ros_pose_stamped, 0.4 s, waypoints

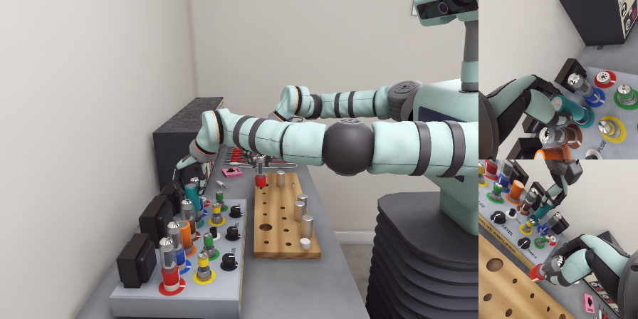R 524 -125 181, 0 0 -100, 100 1 0, 23, tips 13 18 104, 18 54 106, 3 54 105. L 700 -10 154, -2 -1 -100, -94 35 2, 29, tips 13 -18 105, 18 -59 106, 3 -59 106. Base. Camera 538 685 494, 5 -94 -35, -100 -4 -3
right_pose: {position: {x: 0.5239, y: -0.1251, z: 0.1815}, orientation: {x: 0.704, y: 0.711, z: 0.001, w: 0.001}}
right_gripper: {position: 0.0231}
right_thumb: {thumb_x: 0.0131, thumb_y: 0.0181, thumb_z: 0.1043}
right_index: {index_x: 0.0182, index_y: 0.0540, index_z: 0.1058}
right_middle: {middle_x: 0.0034, middle_y: 0.0536, middle_z: 0.1054}
left_pose: {position: {x: 0.7005, y: -0.0099, z: 0.1540}, orientation: {x: 0.572, y: -0.820, z: -0.003, w: 0.011}}
left_gripper: {position: 0.0292}
left_thumb: {thumb_x: 0.0133, thumb_y: -0.0176, thumb_z: 0.1047}
left_index: {index_x: 0.0177, index_y: -0.0595, index_z: 0.1055}
left_middle: {middle_x: 0.0033, middle_y: -0.0593, middle_z: 0.1056}
base: {forward: 0.0000, left: 0.0000, turn_left: 0.000}

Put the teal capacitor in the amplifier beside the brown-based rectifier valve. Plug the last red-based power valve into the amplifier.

right_pose: {position: {x: 0.5236, y: -0.1240, z: 0.1820}, orientation: {x: 0.704, y: 0.711, z: 0.001, w: 0.001}}
right_gripper: {position: 0.0083}
right_thumb: {thumb_x: 0.0136, thumb_y: 0.0275, thumb_z: 0.1026}
right_index: {index_x: 0.0176, index_y: 0.0462, index_z: 0.1037}
right_middle: {middle_x: 0.0036, middle_y: 0.0525, middle_z: 0.1043}
left_pose: {position: {x: 0.7041, y: -0.0116, z: 0.1351}, orientation: {x: 0.572, y: -0.820, z: 0.001, w: 0.007}}
left_gripper: {position: 0.0143}
left_thumb: {thumb_x: 0.0135, thumb_y: -0.0263, thumb_z: 0.1028}
left_index: {index_x: 0.0177, index_y: -0.0540, index_z: 0.1043}
left_middle: {middle_x: 0.0036, middle_y: -0.0561, middle_z: 0.1042}
base: {forward: -0.0001, left: 0.0000, turn_left: 0.000}
